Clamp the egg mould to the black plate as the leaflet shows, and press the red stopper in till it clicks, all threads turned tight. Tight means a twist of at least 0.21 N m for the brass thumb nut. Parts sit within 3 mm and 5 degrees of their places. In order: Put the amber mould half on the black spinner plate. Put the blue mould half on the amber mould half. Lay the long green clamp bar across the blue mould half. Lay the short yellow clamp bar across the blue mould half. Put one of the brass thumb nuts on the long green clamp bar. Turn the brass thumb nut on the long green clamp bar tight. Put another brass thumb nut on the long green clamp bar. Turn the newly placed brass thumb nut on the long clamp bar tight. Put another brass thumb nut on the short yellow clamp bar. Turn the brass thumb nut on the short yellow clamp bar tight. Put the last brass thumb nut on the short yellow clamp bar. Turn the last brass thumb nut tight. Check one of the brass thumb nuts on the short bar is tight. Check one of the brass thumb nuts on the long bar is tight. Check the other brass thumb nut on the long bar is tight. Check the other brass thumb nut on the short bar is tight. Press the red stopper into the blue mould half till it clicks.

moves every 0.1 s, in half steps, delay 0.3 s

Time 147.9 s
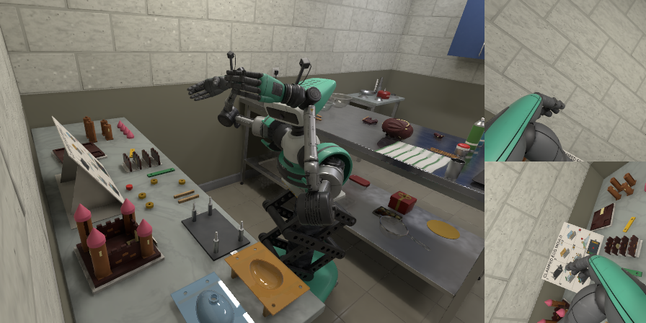C526 R464560533467504406411533532096t515488623i521606624m504606625r487607622l472604602e490616621 L500538461409507540540539583096t515512623i521394624m504394625r487393622l472396602e561614413

hold
R504492501e505492504 L503492502e489498504
R506476502499500502500e513474510 L508476503e475492516
R508456503e521454516 L508458503499500502500e474480525
R506446505e524442515 L508448503e477472528
R503444502e520442510 L504446501e476466532
R500450500e518448506 L498450499e477468530
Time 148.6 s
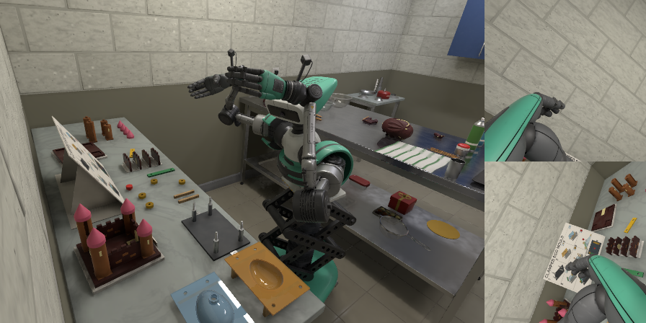C526 R465556533467503406411533532096t515488623i521606624m504606625r487607622l472604602e491613621 L501535461409507540540539583096t515512623i521394624m504394625r487393622l472396602e558613415

R497460498e517454508 L494460498e485472526
R495466496e515460506 L492466497e488478526
R494474498e516464509 L492472497501500498500e487486528
R494484498501500498500e518472513 L492484497e486496529
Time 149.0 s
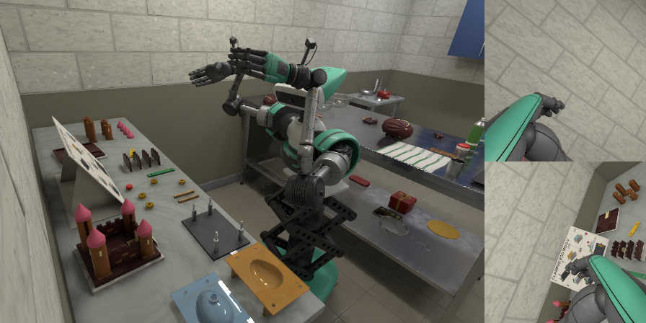C526 R466544534467503406411533532096t515488623i521606624m504606625r487607622l472604602e495601623 L502523462409507540540540583096t515512623i521394624m504394625r487393622l472396602e553606421

R496498499e510488507 L494500498e485508524
hold
hold
hold
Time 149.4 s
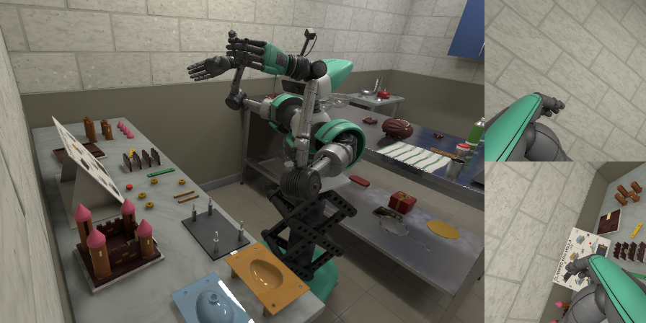C526 R465539533467503406411533532096t515488623i521606624m504606625r487607622l472604602e499593625 L500518461409507541540539583096t515512623i521394624m504394625r487393622l472396602e551603427

L502496501500500500500
L503496502 B500500502
R502498501 B501500509
B503499520
